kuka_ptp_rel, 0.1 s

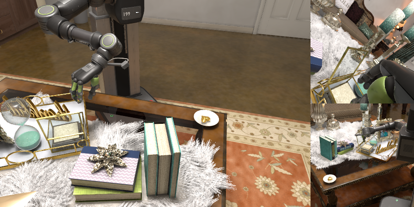R joints 49 70 118 108 26 102 -71, 471 -372 723, 6 -23 -97, 23 -94 24, 33, tips 17 26 113, 26 74 114, 6 75 115, -12 47 64, -26 44 58. Torso joints 601. Camera 1198 -518 1221, -68 42 -60, 51 86 2

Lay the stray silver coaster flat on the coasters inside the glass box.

END
